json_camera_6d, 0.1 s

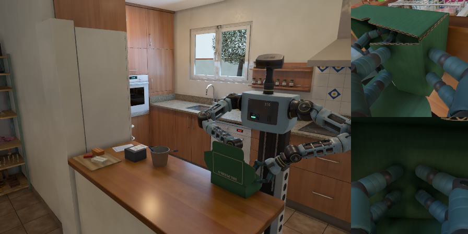R 325 368 1350, 0 97 23, 71 16 -69, 14, tips 18 -15 129, 19 15 129, -19 15 129, -19 -18 130. L 436 316 1266, -67 61 43, 35 77 -54, 46, tips 18 31 131, 19 -31 131, -19 -31 131, -19 31 131. Base. Camera 1627, -1 -97 -23
{"right": {"position": [0.325, 0.368, 1.350], "rotation": [0.707, -0.161, 0.689, 0.707, 0.162, -0.688], "gripper": 0.014, "thumb": [0.018, -0.015, 0.129], "index": [0.019, 0.015, 0.129], "middle": [-0.019, 0.015, 0.129], "ring": [-0.019, -0.018, 0.130]}, "left": {"position": [0.436, 0.316, 1.266], "rotation": [0.656, 0.206, 0.726, 0.354, 0.766, -0.536], "gripper": 0.046, "thumb": [0.018, 0.031, 0.131], "index": [0.019, -0.031, 0.131], "middle": [-0.019, -0.031, 0.131], "ring": [-0.019, 0.031, 0.131]}, "base": [0.000, 0.000, 0.000]}

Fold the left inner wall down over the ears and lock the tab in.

{"right": {"position": [0.326, 0.378, 1.355], "rotation": [0.706, -0.167, 0.688, 0.708, 0.161, -0.688], "gripper": 0.021, "thumb": [0.019, -0.019, 0.131], "index": [0.019, 0.018, 0.130], "middle": [-0.019, 0.019, 0.131], "ring": [-0.019, -0.018, 0.131]}, "left": {"position": [0.434, 0.318, 1.268], "rotation": [0.641, 0.243, 0.728, 0.372, 0.731, -0.572], "gripper": 0.048, "thumb": [0.018, 0.031, 0.131], "index": [0.019, -0.032, 0.132], "middle": [-0.019, -0.031, 0.131], "ring": [-0.019, 0.031, 0.131]}, "base": [0.000, 0.000, 0.000]}
